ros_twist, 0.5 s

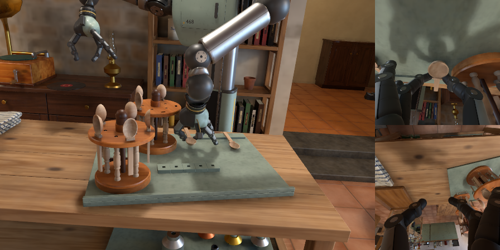R 521 -297 281, 38 20 -90, -41 91 3, 44, tips 0 -32 144, 23 103 129, 0 30 147, -23 103 129. L 516 132 58, -42 -25 -87, 53 -85 -1, 17, tips 0 18 144, 23 -86 141, 0 -17 146, -23 -81 144. Base. Camera 1376 484 451, -86 -36 -35, -41 91 6

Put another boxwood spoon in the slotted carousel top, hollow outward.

right_twist: {linear: {x: 0.000, y: 0.000, z: 0.000}, angular: {x: 0.00, y: 0.00, z: 0.00}}
right_gripper: {position: 0.044}
right_thumb: {thumb_x: 0.000, thumb_y: 0.000, thumb_z: 0.000}
right_index: {index_x: 0.000, index_y: 0.000, index_z: 0.000}
right_middle: {middle_x: 0.000, middle_y: 0.000, middle_z: 0.000}
right_ring: {ring_x: 0.000, ring_y: 0.000, ring_z: 0.000}
left_twist: {linear: {x: 0.051, y: 0.060, z: 0.105}, angular: {x: 0.32, y: -0.17, z: 0.64}}
left_gripper: {position: 0.003}
left_thumb: {thumb_x: 0.000, thumb_y: 0.000, thumb_z: 0.000}
left_index: {index_x: 0.000, index_y: 0.012, index_z: 0.007}
left_middle: {middle_x: 0.000, middle_y: 0.000, middle_z: 0.000}
left_ring: {ring_x: 0.000, ring_y: 0.005, ring_z: 0.000}
cmd_vel: {linear: {x: 0.000, y: 0.000}, angular: {z: 0.000}}
